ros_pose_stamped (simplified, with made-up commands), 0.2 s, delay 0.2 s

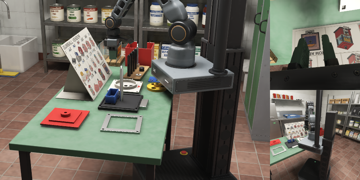R 339 -278 129, 0 1 -100, 40 92 1, 28. Base. Camera 822 1658 718, -28 -89 -37, -96 29 2
pose: {position: {x: 0.3387, y: -0.2778, z: 0.1294}, orientation: {x: -0.205, y: -0.979, z: -0.004, w: 0.000}}
gripper: {position: 0.0281}
base: {forward: 0.0000, left: 0.0000, turn_left: 0.000}

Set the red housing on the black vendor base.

pose: {position: {x: 0.2844, y: -0.3852, z: 0.1439}, orientation: {x: 0.084, y: -0.996, z: -0.002, w: 0.001}}
